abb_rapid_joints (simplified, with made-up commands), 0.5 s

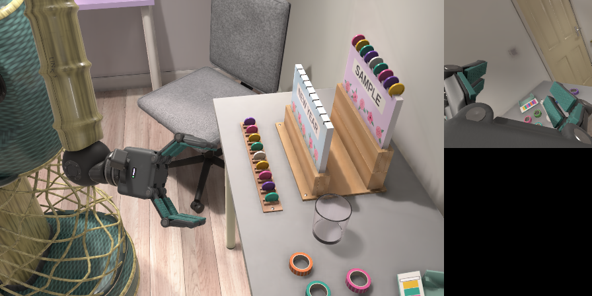R joints 152 -4 -33 140 -9 81 -112, 650 -487 369, 94 -31 10, -14 -66 -73, 112. Torso joints 589. Camera 702 -959 874, -4 74 -67, 100 4 -2
MoveAbsJ [152.4,-3.6,-33.3,140.3,-8.6,81.1,-112.5], v10, fine, tool0;
g_MoveTo 111.9;
Set_torso [589.2];

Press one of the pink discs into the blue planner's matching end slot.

MoveAbsJ [159.2,-7.1,-12.1,135.4,30.4,59.1,-106.2], v200, fine, tool0;
